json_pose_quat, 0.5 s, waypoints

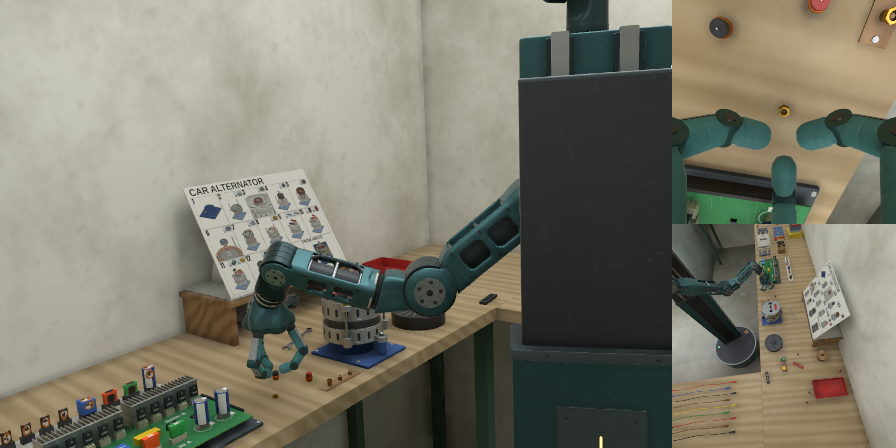R 54 565 48, 0 0 -100, -68 -73 0, 22, tips 0 -19 137, 16 10 136, -16 10 136. Base. Camera -1073 107 552, 95 26 -18, 26 -96 -6
{"arm": {"position": [0.054, 0.565, 0.048], "rotation": [0.000, -0.931, 0.365, -0.002], "gripper": 0.022, "thumb": [0.000, -0.019, 0.137], "index": [0.016, 0.010, 0.136], "middle": [-0.016, 0.010, 0.136]}, "base": [0.000, 0.000, 0.000]}

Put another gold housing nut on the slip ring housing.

{"arm": {"position": [0.054, 0.565, 0.015], "rotation": [-0.002, -0.995, 0.100, 0.002], "index": [0.016, 0.010, 0.137], "middle": [-0.016, 0.010, 0.137]}}
